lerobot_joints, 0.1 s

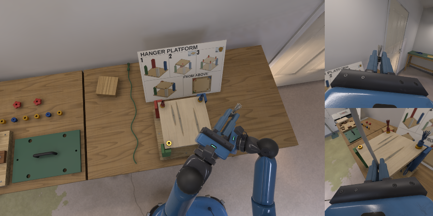R joints 6 6 118 56 -86 130, 535 -78 1071, 45 78 -44, 87 -50 0, 9. L joints -28 18 134 19 -53 165, 531 -90 1349, 71 -68 18, -67 -73 -11, 14. Torso joints 717. Base. Camera 378 134 1940, 33 -4 -94, -15 -99 -1
{"right_j1.pos": 5.9, "right_j2.pos": 5.6, "right_j3.pos": 117.9, "right_j4.pos": 55.5, "right_j5.pos": -86.5, "right_j6.pos": 130.4, "right_grip.pos": 9, "left_j1.pos": -28.0, "left_j2.pos": 18.0, "left_j3.pos": 133.7, "left_j4.pos": 19.4, "left_j5.pos": -52.6, "left_j6.pos": 164.5, "left_grip.pos": 15, "t1.pos": 717.1, "forward.pos": 0.0, "left.pos": 0.0, "turn_left.pos": 0.0}

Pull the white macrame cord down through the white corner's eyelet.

{"right_j1.pos": 6.1, "right_j2.pos": 5.0, "right_j3.pos": 116.7, "right_j4.pos": 55.7, "right_j5.pos": -85.6, "right_j6.pos": 128.8, "right_grip.pos": 26, "left_j1.pos": -27.8, "left_j2.pos": 16.6, "left_j3.pos": 133.2, "left_j4.pos": 20.2, "left_j5.pos": -51.3, "left_j6.pos": 164.9, "left_grip.pos": 11, "t1.pos": 717.2, "forward.pos": 0.0, "left.pos": 0.0, "turn_left.pos": 0.0}
